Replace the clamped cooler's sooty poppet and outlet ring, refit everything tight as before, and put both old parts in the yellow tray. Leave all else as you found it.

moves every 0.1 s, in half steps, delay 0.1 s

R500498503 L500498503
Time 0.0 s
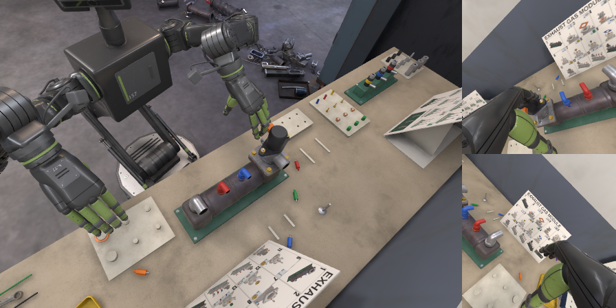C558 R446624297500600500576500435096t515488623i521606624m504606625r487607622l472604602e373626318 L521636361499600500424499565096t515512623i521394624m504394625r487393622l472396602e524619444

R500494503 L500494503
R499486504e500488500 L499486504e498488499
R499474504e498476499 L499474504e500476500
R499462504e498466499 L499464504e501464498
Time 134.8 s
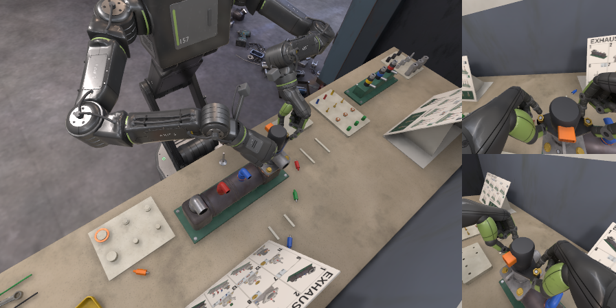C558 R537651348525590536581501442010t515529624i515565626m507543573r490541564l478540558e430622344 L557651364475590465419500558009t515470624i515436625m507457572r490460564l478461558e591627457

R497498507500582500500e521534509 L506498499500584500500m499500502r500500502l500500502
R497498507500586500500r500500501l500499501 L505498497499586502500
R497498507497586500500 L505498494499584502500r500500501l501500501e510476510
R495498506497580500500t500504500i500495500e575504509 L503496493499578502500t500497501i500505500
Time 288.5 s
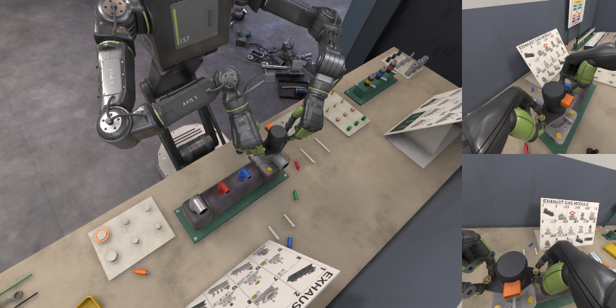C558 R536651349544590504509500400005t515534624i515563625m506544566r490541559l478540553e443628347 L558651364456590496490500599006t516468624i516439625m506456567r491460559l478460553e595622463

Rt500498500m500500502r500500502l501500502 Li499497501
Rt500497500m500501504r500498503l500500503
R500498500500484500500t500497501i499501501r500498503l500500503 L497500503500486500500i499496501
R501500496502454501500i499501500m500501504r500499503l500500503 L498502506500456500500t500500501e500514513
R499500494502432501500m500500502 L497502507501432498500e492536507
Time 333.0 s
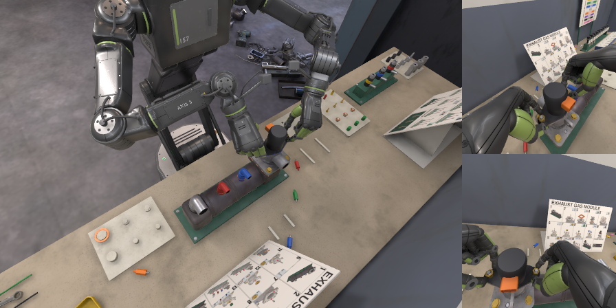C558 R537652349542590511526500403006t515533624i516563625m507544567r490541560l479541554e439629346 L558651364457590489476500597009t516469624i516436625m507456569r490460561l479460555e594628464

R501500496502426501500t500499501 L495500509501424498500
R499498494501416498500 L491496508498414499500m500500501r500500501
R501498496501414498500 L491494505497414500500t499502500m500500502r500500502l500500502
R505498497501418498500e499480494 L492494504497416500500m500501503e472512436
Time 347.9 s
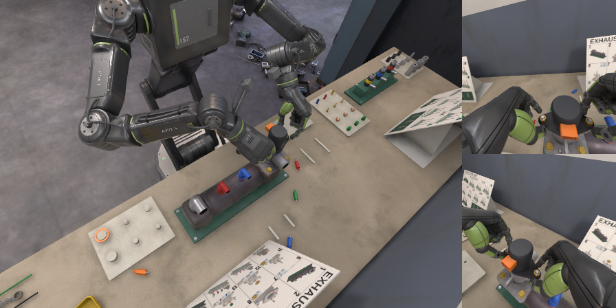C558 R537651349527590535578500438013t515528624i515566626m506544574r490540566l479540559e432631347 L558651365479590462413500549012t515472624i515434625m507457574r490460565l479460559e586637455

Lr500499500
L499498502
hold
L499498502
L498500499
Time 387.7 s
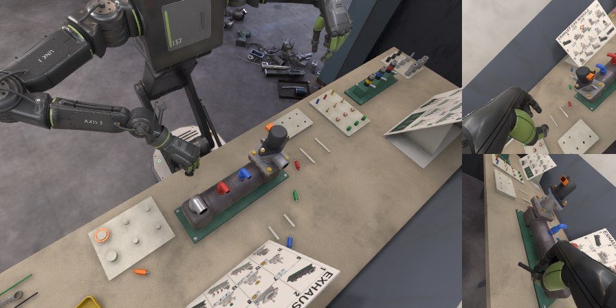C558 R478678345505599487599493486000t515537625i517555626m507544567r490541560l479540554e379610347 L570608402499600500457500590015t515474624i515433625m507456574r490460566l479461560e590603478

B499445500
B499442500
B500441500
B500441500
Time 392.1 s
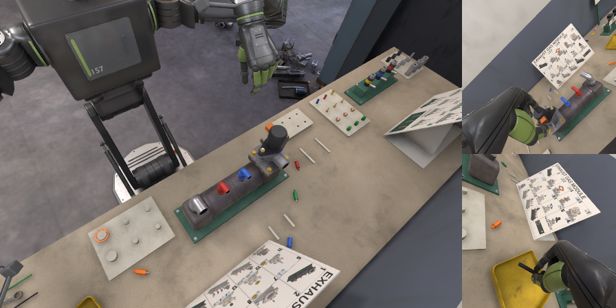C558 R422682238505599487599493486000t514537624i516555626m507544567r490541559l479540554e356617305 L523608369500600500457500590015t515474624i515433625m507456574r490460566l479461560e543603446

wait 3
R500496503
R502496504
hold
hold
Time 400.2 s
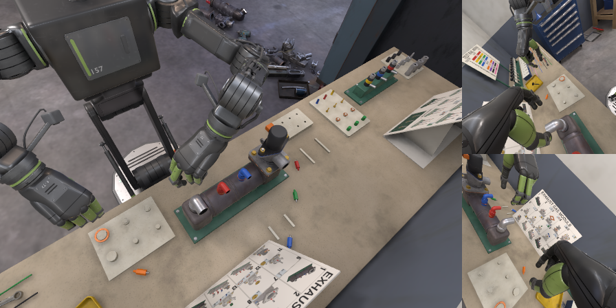C558 R437636296500600500587500451012t515528625i515566626m506544574r490540566l478539559e339591312 L491632318500600500581500558054t515486624i523417625m506418625r490460566l478461559e525616396

L492564488t500494500i500505500m500505500r500500498l501500499
L497566497500500500500t500503500i500501500m500499500r500500501l500500501
L499554502i500499500m500499500
L500536503m500498500r500500501l500500501
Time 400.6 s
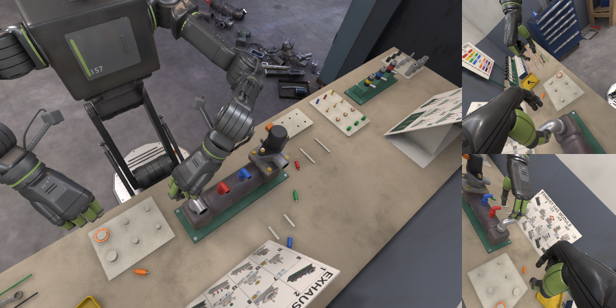C558 R437636296500600500587500451012t515528625i515566626m506544574r490540566l478539559e339591312 L489645316500600500581500558050t515484625i523420625m506420625r490460566l479461559e523622396

L502518504t500502500
hold
hold
hold
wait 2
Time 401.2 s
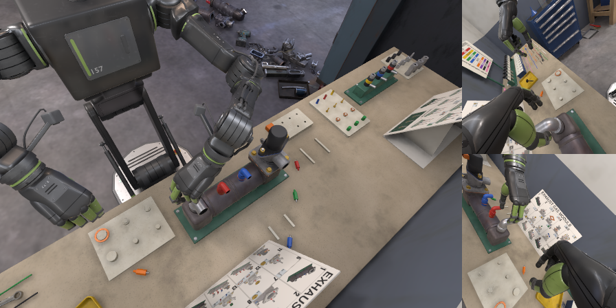C558 R437636296500600500587500451012t515528625i515566626m506544574r490540566l478539559e339591312 L489649316500600500581500558053t515487625i523419625m506419625r490460566l479461560e523625397

hold
R502498504 L502496504e503492500
L503496505
hold
hold
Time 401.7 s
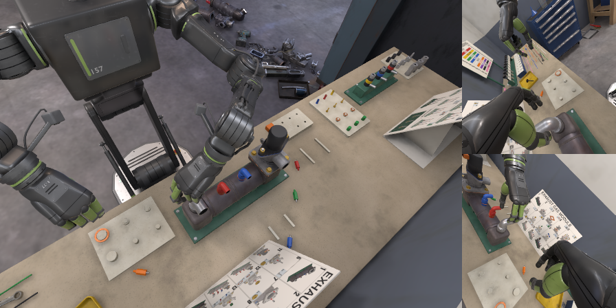C558 R437636296500600500587500451012t515528625i515566626m506544574r490540566l478539559e339591312 L490648316500600500581500558053t515487625i523419625m506419625r490460566l479461560e524624397

hold
L500514500
L501532498
L503548497
L504552495
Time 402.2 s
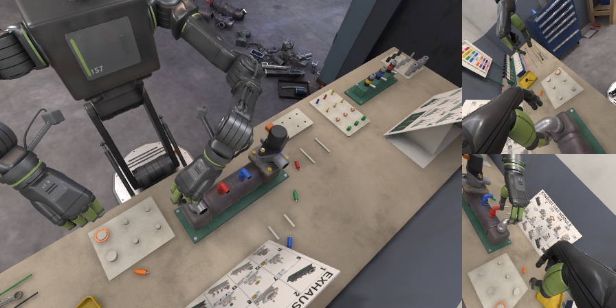C558 R437636296500600500587500451012t515528625i515566626m506544574r490540566l478539559e339591312 L490653315500600500581500558054t515487625i523419625m506419625r490460566l479461560e523627398

L503546500
L502536501
L502528501
L500520503
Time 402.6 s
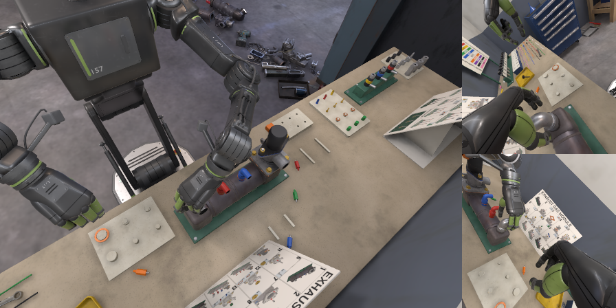C558 R437636296500600500587500451012t515528625i515566626m506544574r490540566l478539559e339591312 L490662314500600500581500558054t515487625i523419625m506419625r490460566l479461560e522630398

L500510503
hold
hold
L499498504t500495500i500505500m500505500
hold
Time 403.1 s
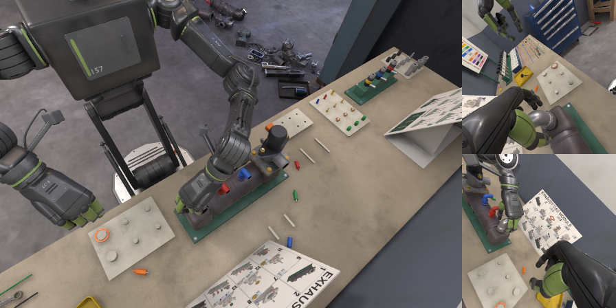C558 R437636296500600500587500451012t515528625i515566626m506544574r490540566l478539559e339591312 L490665314500600500581500558053t515487625i523419625m506419625r490460566l479461560e521632398

Lt500495500i500505500m500505500
Lt500496500i500505500m500505500
Lt500496500i500505500m500505500
Lt500496500i500505500m500505500
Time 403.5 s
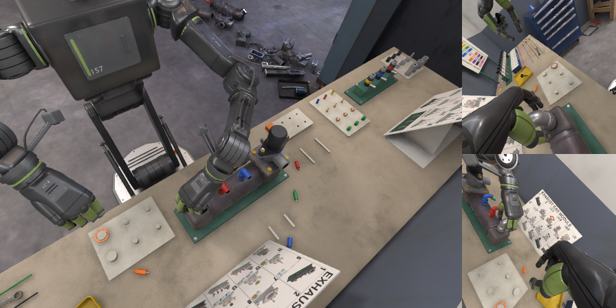C558 R437636296500600500587500451012t515528625i515566626m506544574r490540566l478539559e339591312 L490666314500600500581500558042t515482625i523425625m506425625r490460566l479461560e521632399

Lt500496500i500505500m500505500
Lt500495500i500505500m500505500
Lt500495500i500505500m500505500
Lt500495500i500505500m500505500
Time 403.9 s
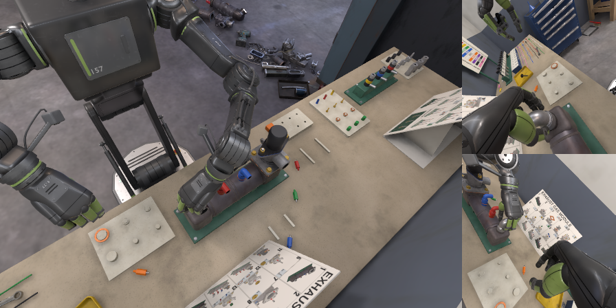C558 R437636296500600500587500451012t515528625i515566626m506544574r490540566l478539559e339591312 L490665314500600500581500558029t515476625i523432625m506432625r490460566l479461560e521632399

Lt500499500i500501500m500501500
Lt501488497i499505499m500505498r500500498l500500499
Lt502476492i499511496m499511495r500500497l501500497
Lt503469488i498515495m499515493r500500497
Li498515495r500500497l501500497
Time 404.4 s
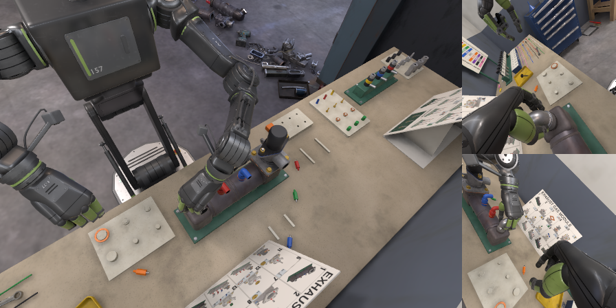C558 R437636296500600500587500451012t515528625i515566626m506544574r490540566l478539559e339591312 L490666314500600500581500558025t516473624i524434625m506434625r490460564l479461558e521632399

Lt503470489i498516495m500516494r500500497
Lr500500497l500500498
Lt502470489r500500497l500500498
hold
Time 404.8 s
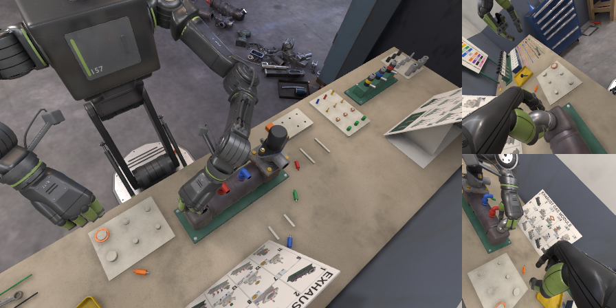C558 R437636296500600500587500451012t515528625i515566626m506544574r490540566l478539559e339591312 L490666314500600500581500558024t516473624i524434625m506434625r490460561l479461555e521632399

Lr500499497l500499498
L500494503
L500488503
L500484503r500499499l500499498
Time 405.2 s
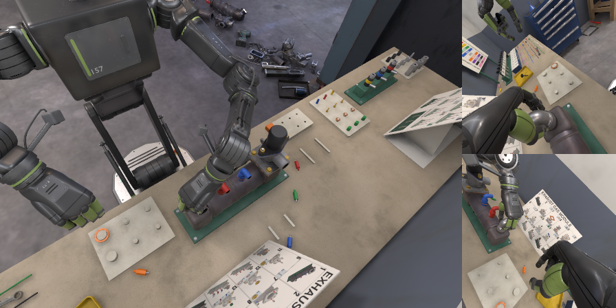C558 R437636296500600500587500451012t515528625i515566626m506544574r490540566l478539559e339591312 L490665314500600500581500558024t516473624i524434625m507434625r490459558l479460553e521632399

L500480503
L500476503
L500474503m499516493r499499499l500499499
L499488504
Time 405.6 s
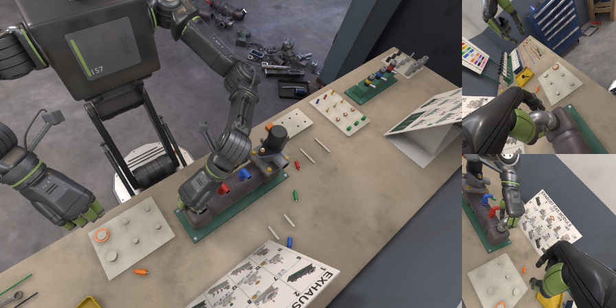C558 R437636296500600500587499451012t515528625i515566626m506544574r490540566l478539559e339591312 L490662314500600500581500558024t515473624i524434625m507434626r490458557l478459551e522630398

L500490503
hold
L500496503
hold
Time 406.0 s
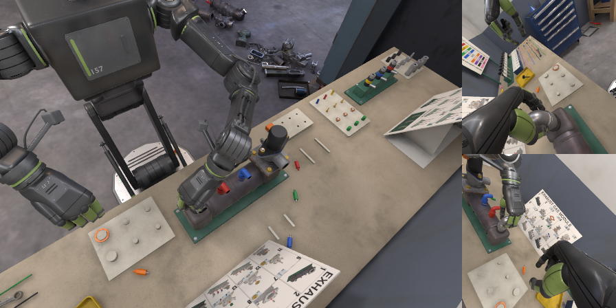C558 R437636296500600500587500451012t515528625i515566626m506544574r490540566l478539559e339591312 L490661314500600500581500558024t515473624i524434625m507434626r490458556l478458551e522630398

hold
L500486503t503471489i497515495r500499499
L500474503t503472490m499515493
L500464503t503473490i498514495
L500460503t503474491i498514496m499514494
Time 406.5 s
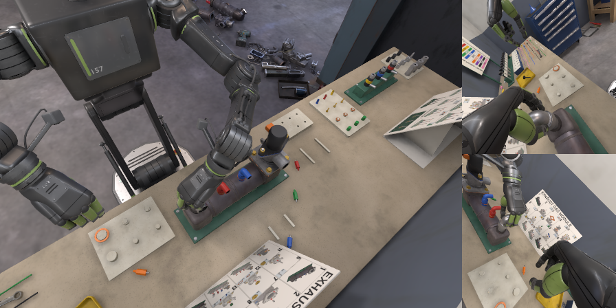C558 R437636296500600500587500451012t515528625i515566626m506544574r490540566l478539559e339591312 L490658314500600500581500558024t515473624i524434625m506434625r490457556l478458550e522628397

L500450503
L500444503i498513496
L500450503
L499464504e504474495
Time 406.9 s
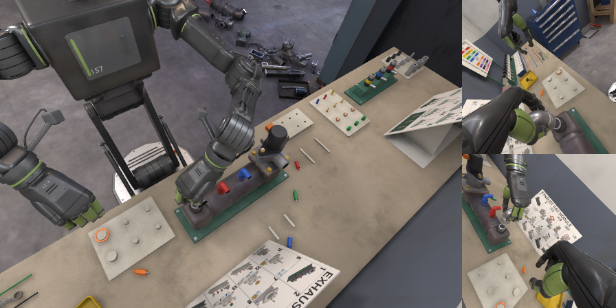C558 R437636296500600500587500451012t515528625i515566626m506544574r490540566l478539559e339591312 L490649314500600500581500558024t516473624i524434625m506434625r490457555l478458550e522624396

L499480504e503484497
L502492504
hold
hold
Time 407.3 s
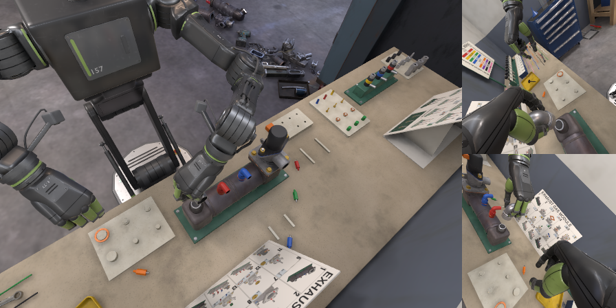C558 R437636296500600500587500451012t515528625i515566626m506544574r490540566l478539559e339591312 L490644314500600500581500558024t516473624i524434625m506434625r490457555l478458550e523621395

hold
Rt500499500i500502500m500500501
Rt500491502i500512502m499501512
Rt500477502i501524502m498510532
Rt500467499i504532499m498539546
Rt500470497i507526497m498560537
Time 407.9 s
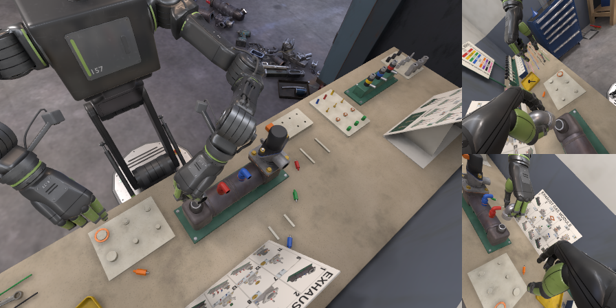C558 R437636296500600500587500451051t515507627i517590628m504555608r490540566l478539559e339591312 L490644314500600500581500558024t516473624i524434625m506434625r490457555l478458550e523621395

Ri507516496m502546517 Lt502475492
Rm503527502
Rm502510499
hold
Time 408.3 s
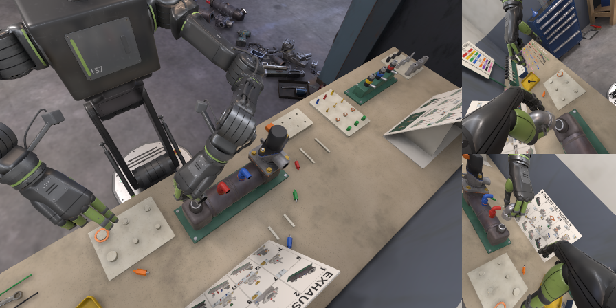C558 R437636296500600500587500451096t515489623i523602626m506605625r490540566l478539559e339591312 L490644314500600500581500558024t516473624i524434625m506434625r490457555l478458550e523621395

Rt500499500m500502500
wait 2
Rt500504501i501500500m500495500 L502482504
Rm500497500r500500499 L502464507
Rm500496500r500501500 L504444514
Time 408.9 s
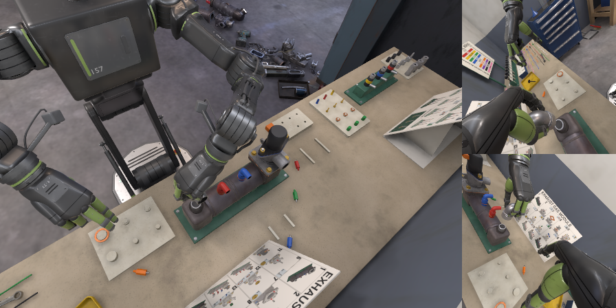C558 R437636296500600500587500451096t515488623i523601626m506606625r490540566l478539559e339591312 L491643314500600500581500558024t516473624i524434625m506434625r490457555l478458550e523620395

R502498504t500505502i500501500r500500499 L510432523500498500500
R515496507500496500500t500503501i500500499m500497500r500500501 L520428539500486500500
R532494511500492500500t500503501i500503499r500499500 L527434553499474502500
R554492516500486500500t500505501i500501500m500497500r500500497l501501498 L536444567499470502500
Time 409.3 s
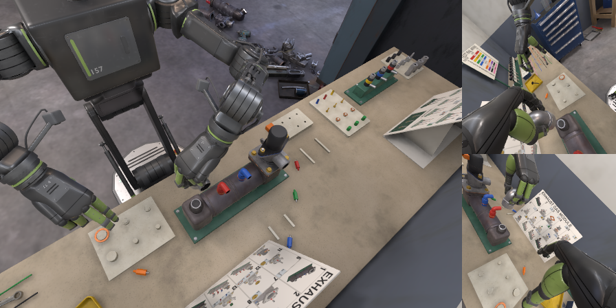C558 R438636296500600500588500452091t515494625i524600626m506602625r490540566l478539559e341591311 L493630319500600500579500562024t516473624i524434625m506434625r490457555l478458550e526615397

R570492518500482500500t500508499i500491499m500490500r500501500l501500500e566482479 L542452578500468500500
R577492519500480500500t500508499i500489500m500489500r500500501e575480481 L543458584500466500500
R579492517500478500500t500506499i500491499m500491500r500500502 L542458585500466500500
R576496520500478500500t500508499i500492499m500495500l500500501 L542458585502466501500e531484579
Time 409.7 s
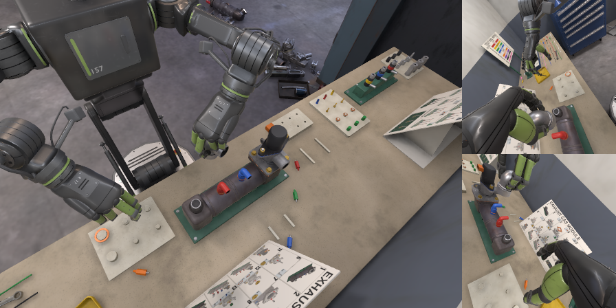C558 R452634299500600500593500464075t515502625i524592626m506592625r490540565l479539559e353588307 L502620335500600499561500579024t516473624i524434625m506434625r490457555l478458550e535612412

R572500522498478499500t500509500i500491500m500490500 L543456584502466501500e527478584
R566512523498480499500t500502500i500499500m500498500 L543458584500466500500
R560520521498484499500t500506500i500498500m500495500r500500497l500500498 L540460584500468500500
R552530522500490500500t501500500m500499500r500500499l500500499 L537460579500470500500
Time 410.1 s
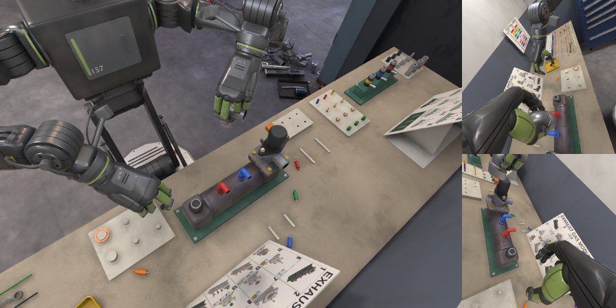C558 R469635303500600500598500479058t515510624i524584625m506583625r490540566l479539560e369587304 L511611353500600499539500592024t516473624i524434625m506434625r490457555l478458550e542608431

R546536522t500505500i500495500m500497500r500500499 L534462569500472500500
R538542523t500502500i500496500m500497500r500500502l500500501 L524472550502480501500
R534548522t500503500i500498500m500498500r500500501 L513482531503488500500
R531550522t500499500m501500500e537518502 L504490514501494498500
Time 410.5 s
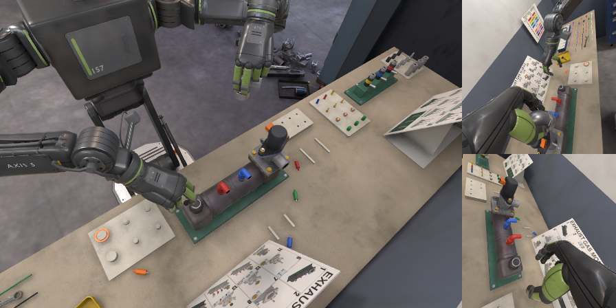C558 R481645309499600500599501484052t515514624i524580625m506581625r490540566l479539559e383592304 L520604369500600499518501598024t515474624i524434625m506434625r490457555l478458550e543605446

R526552521t500504500i500498500m500498500r500500499e536516503 L499494504
R526552521t499500500i500499500m500499500r500500501
R525550523t499500500r500500501
R519538518t500498500
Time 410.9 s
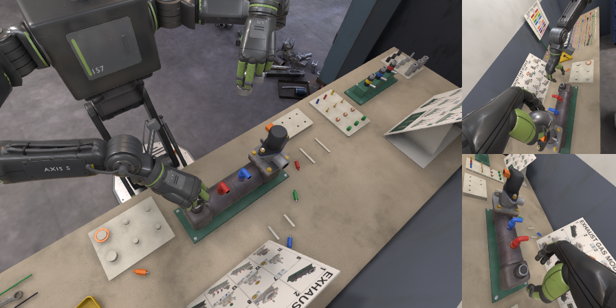C558 R487655312499600500599501484049t515516624i524579625m506579625r490540566l478539559e389595304 L520603370500600500516500599024t515474624i524434625m506434625r490457555l478458550e543605446

R511526512
R503512505
R499504502
hold
